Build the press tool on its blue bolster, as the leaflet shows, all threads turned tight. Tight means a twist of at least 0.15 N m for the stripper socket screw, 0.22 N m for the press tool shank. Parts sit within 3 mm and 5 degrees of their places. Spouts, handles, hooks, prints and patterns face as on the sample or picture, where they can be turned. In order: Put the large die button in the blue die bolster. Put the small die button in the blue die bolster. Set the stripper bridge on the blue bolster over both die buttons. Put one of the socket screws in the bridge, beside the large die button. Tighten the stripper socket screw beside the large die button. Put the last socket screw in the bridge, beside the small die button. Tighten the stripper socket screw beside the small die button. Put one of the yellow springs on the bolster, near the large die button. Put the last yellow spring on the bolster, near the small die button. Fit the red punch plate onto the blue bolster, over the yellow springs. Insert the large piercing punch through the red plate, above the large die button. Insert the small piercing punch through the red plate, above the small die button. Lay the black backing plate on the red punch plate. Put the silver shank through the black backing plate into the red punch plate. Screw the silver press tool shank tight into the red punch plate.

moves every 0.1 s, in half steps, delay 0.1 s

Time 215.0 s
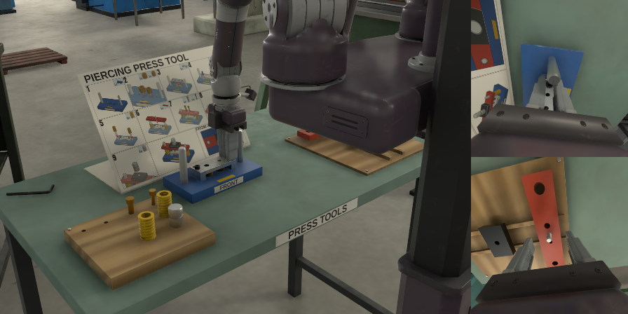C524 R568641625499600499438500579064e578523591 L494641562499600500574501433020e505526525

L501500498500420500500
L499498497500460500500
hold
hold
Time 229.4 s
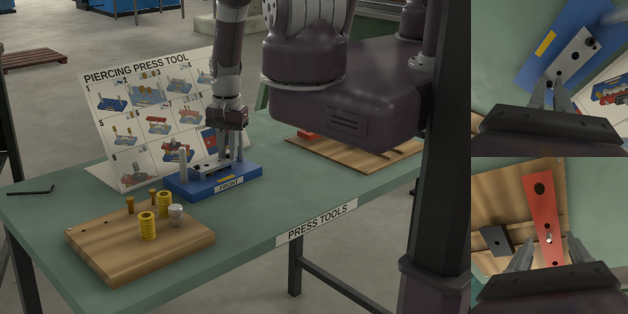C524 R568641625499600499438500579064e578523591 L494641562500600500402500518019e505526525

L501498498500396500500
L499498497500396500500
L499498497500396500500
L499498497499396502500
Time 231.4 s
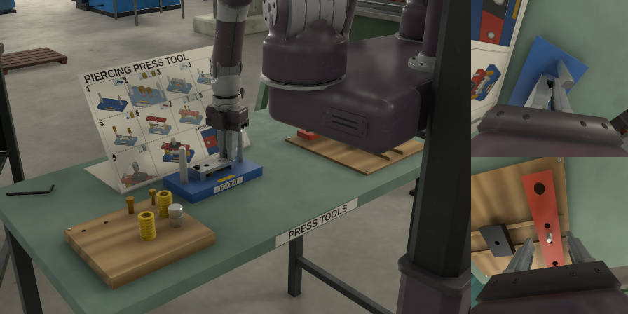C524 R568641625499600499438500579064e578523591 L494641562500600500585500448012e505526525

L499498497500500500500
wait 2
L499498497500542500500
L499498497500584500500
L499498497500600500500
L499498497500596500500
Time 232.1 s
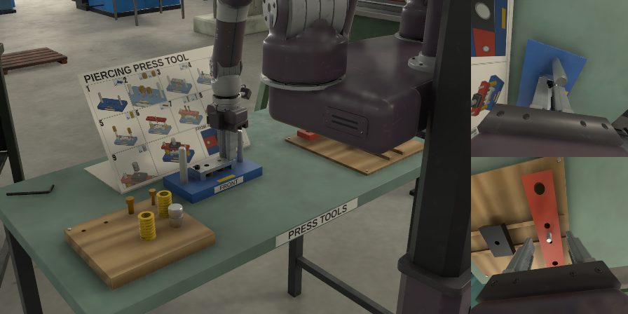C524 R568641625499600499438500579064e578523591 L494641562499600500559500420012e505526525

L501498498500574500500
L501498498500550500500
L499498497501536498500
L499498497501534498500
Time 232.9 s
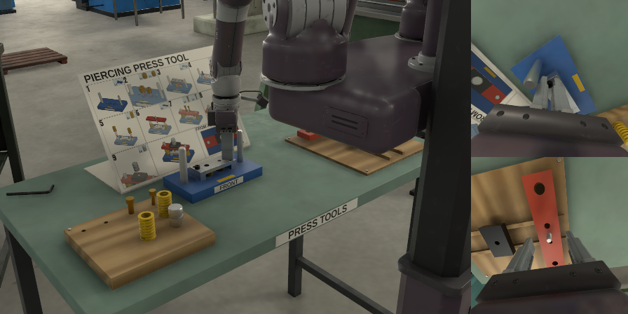C524 R568641625499600499438500579064e578523591 L494641562500600500486500401012e505526525

L499498497500572500500
L499498497500548500500
L499498497500536500500
L501498498500534500500
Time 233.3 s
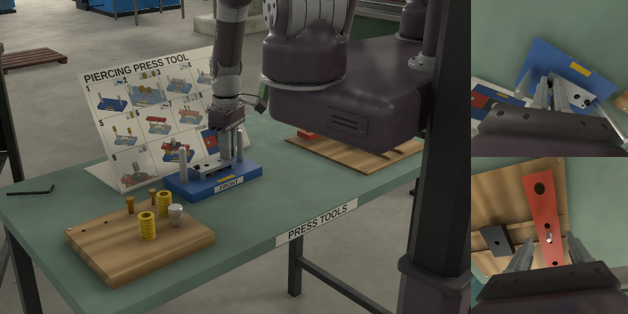C524 R568641625499600499438500579064e578523591 L494641562500600500443500418012e505526525

L501498498500532500500
L499498497500538500500
L499498497500562500500
L499498497500586500500
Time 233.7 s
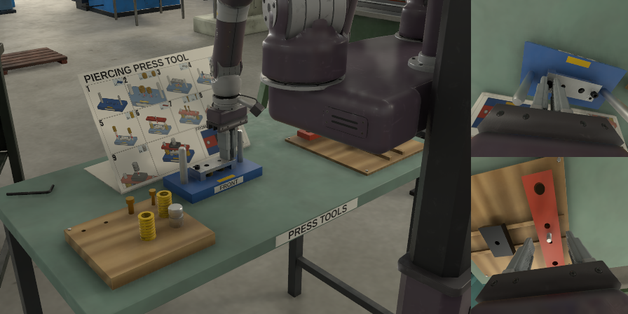C524 R568641625499600499438500579064e578523591 L494641562500600500422500437012e505526525

L502498497501598498500
L499498497500480500500
hold
hold
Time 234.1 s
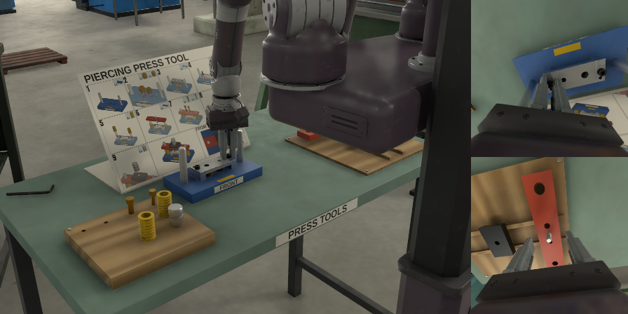C524 R568641625499600500438500579064e578523591 L494641562499600500412499453013e505526525

hold
hold
L499498497500546500500
L499498497500592500500
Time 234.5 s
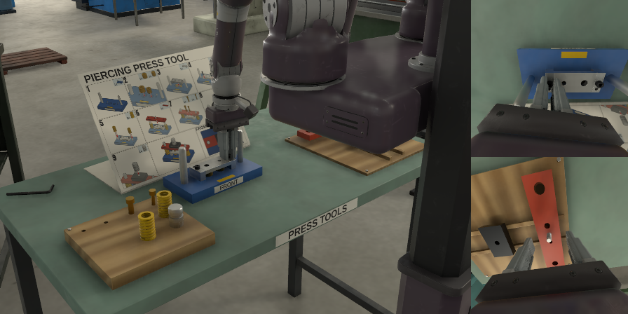C524 R568641625499600499438500579064e578523591 L494641563499600500408499461012e505526525

L499498497500612500500
L500498496500608500500
L499498497500590500500
L499498497500568500500
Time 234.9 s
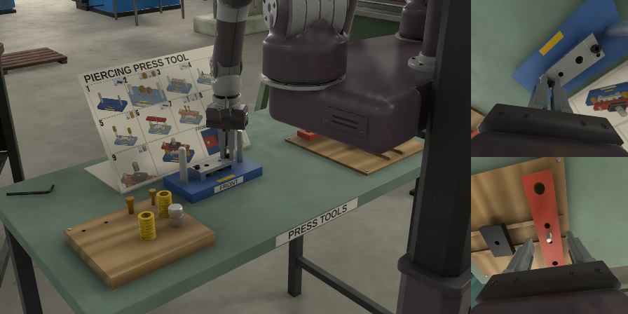C524 R568641625499600499438500579064e578523591 L494641562499600500406499535012e505526525

L499498497500546500500
L499498497500530500500
L499498497500520500500
L499498497500514500500
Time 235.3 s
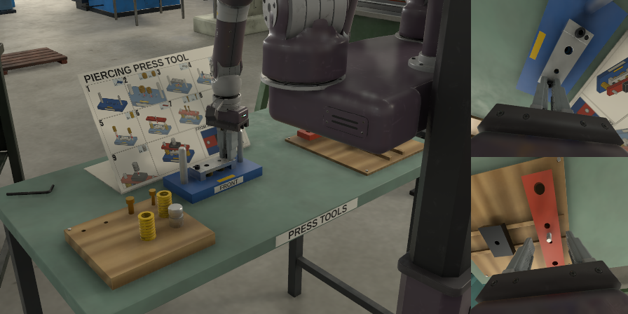C524 R568641625499600499438500579064e578523591 L494641562499600500418500558012e505526525

L499498497500508500500
L499498497500506500500
hold
hold
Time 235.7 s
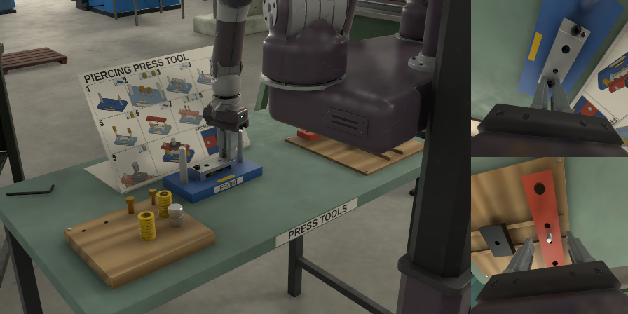C524 R568641625499600499438500579064e578523591 L494641562499600500421500561012e505526525

L499498497502500501510
L499498497502500501508
hold
hold
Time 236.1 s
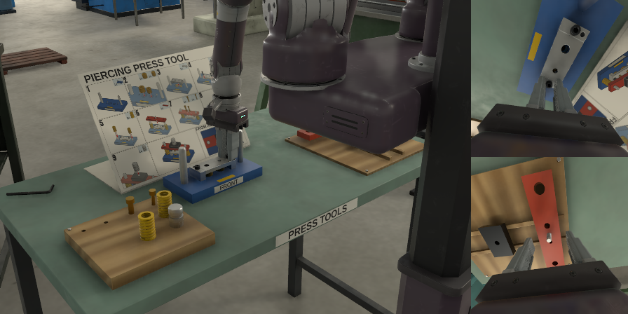C524 R568641625499600499438500579064e578523591 L494641562499600500421499561020e505526525

hold
L501492498
L501486498
L499484497
L499486497
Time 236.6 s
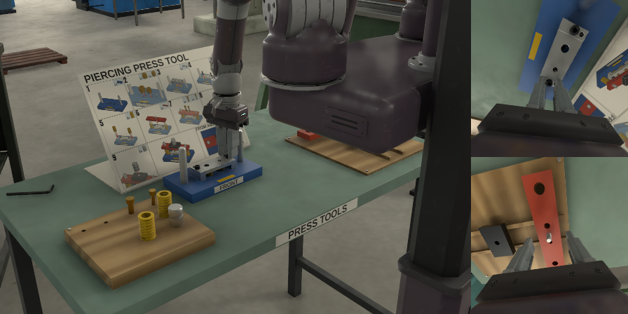C524 R568641625499600499438500579064e578523591 L494639562499600500421499561020e505524525

L499490497
hold
hold
L501498498500500500480
hold
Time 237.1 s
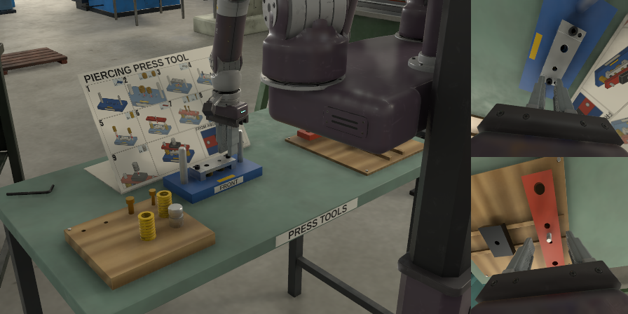C524 R568641625499600499438500579064e578523591 L494638562499600500421499561020e505523525

hold
hold
L499500497
L499504497
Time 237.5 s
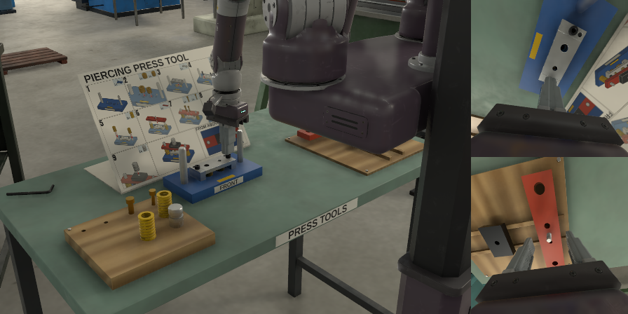C524 R568641625499600499438500579064e578523591 L494638562499600500421499561000e505523525

L499510497
L499514497
L499514497
hold
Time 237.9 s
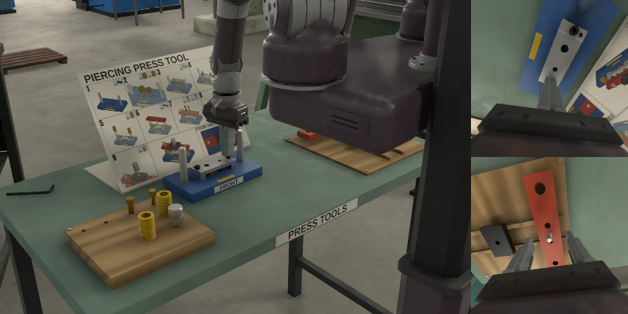C524 R569640625499600500438500579064e578523591 L494639562499600500421499561000e505525525

L499516497
hold
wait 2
L499520497
L499524497500502500500
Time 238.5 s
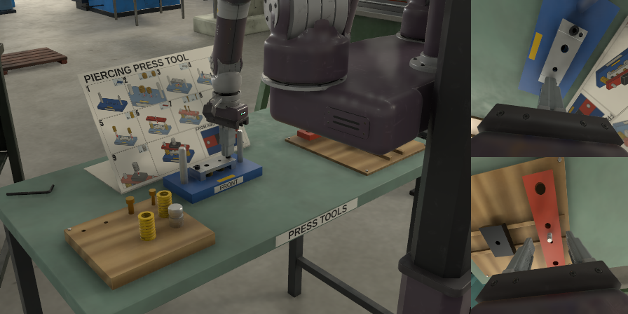C524 R569641625499600500438500579064e578523591 L494639562499600500421499561000e505525525

L499526497500516500500
L499528497498532499500
L500528496498546499500
L500528496500554500500
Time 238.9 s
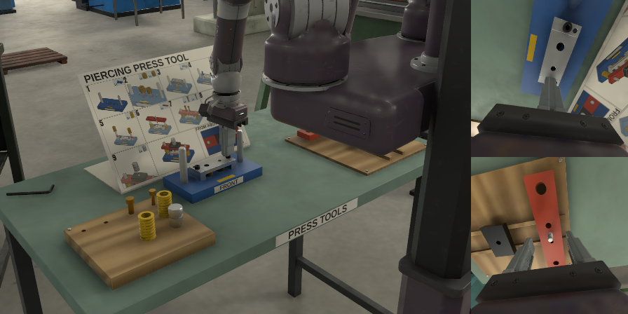C524 R569640625499600500438500579064e578523591 L494639563499600500435499576000e505525525

L500530496500556500500
L501530494498554499500
L500530493498538499500
L501530491500520500500
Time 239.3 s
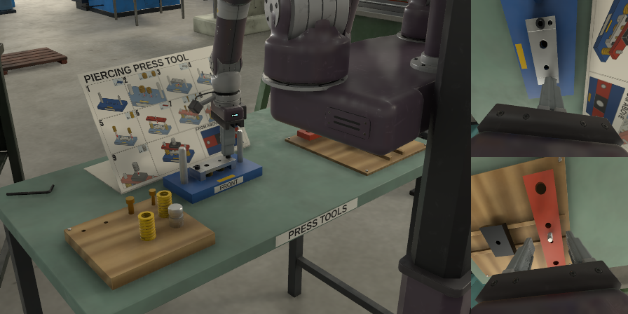C524 R569640625499600500438500579064e578523591 L494639563500600500465499594000e505525525

L501530491500512500500
L499530490498510499500
L499530490498508499500
L499530490498508499500
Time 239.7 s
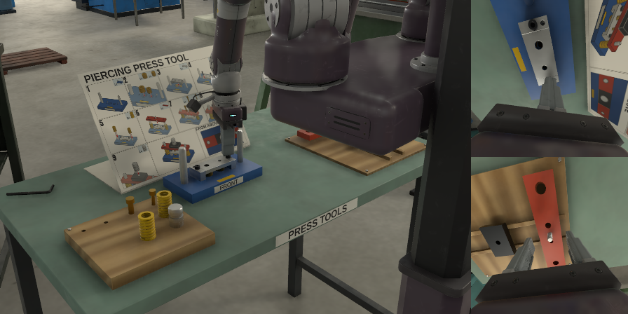C524 R569640625499600500438500579064e578523591 L494639563499600501472499596000e505525525

L499530490498508499500
hold
L499530490499504502500
L499530490499504502500
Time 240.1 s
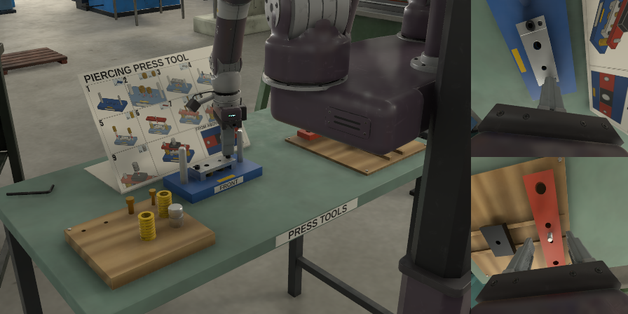C524 R569640625499600500438500579064e578523591 L494639563499600501475499597000e505525525

L499530490498506499500
hold
L499530490498504499500
L499530490498506499500
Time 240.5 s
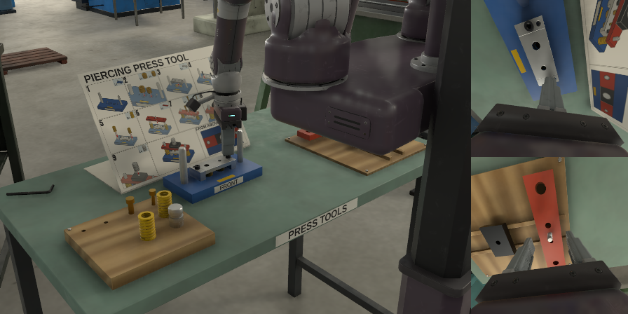C524 R569640625499600500438500579064e577523591 L494639563499600501477499597000e505525525

hold
hold
L499504495
L499506490
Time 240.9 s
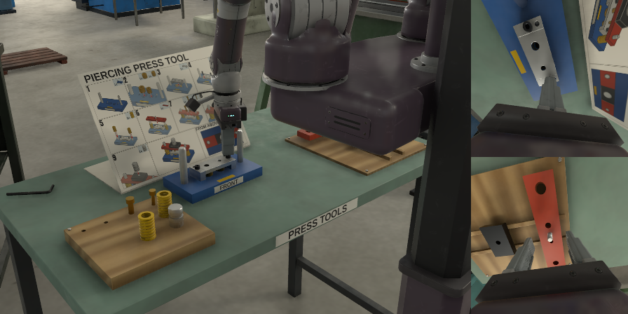C524 R569641625499600500438500579064e578523591 L494639563500600500479500598000e505525525

L497496489
L494486487500498500500
L489482487502490501500
L485488482501482503500
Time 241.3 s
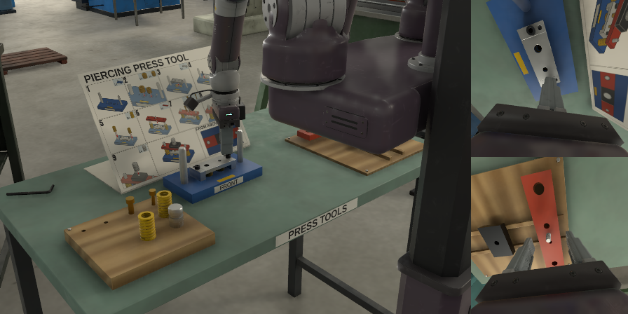C524 R568640625499600500438500579064e578523591 L493637561500600500476500597000e504522524

L477496477499474502500
L469500470498470499500
L464502467500466500500
L462502466500464500500
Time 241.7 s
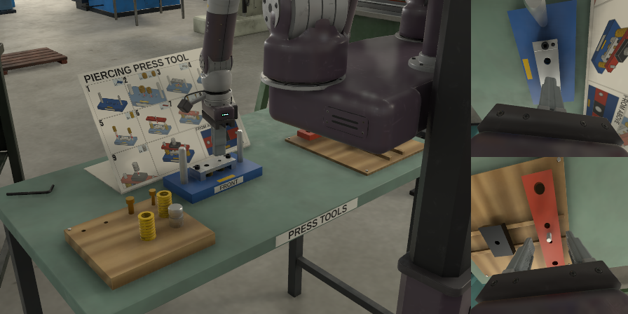C524 R568641625499600499438500579064e578523591 L486637556500600500456500590000e500520522

L462502466500464500500
L465502465500466500500
L469502470500468500500
L471502475500472500500
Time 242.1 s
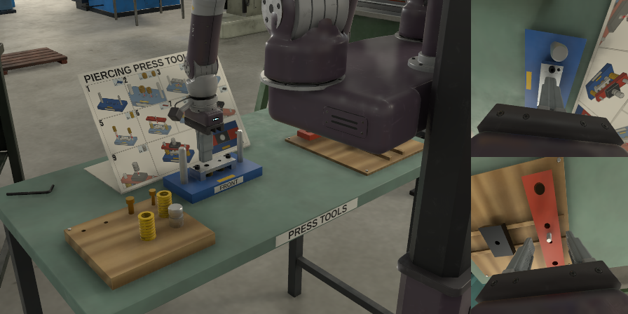C524 R568641625499600499438500579064e578523591 L479638549500600500434500575000e494520519

L479500480499480502500
L488500486499488502500
hold
hold
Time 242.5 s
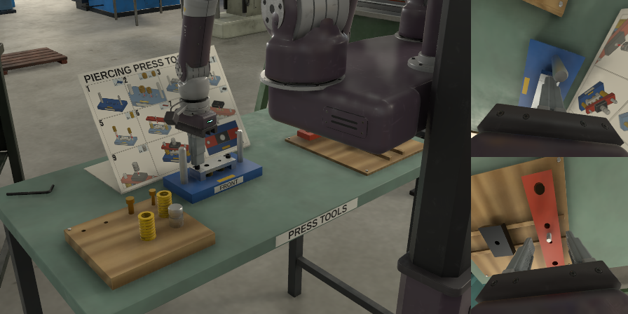C524 R568641625499600499438500579064e578523591 L476638547500600499427500568000e492520518

hold
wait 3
L499506497
L497512498
L497516498
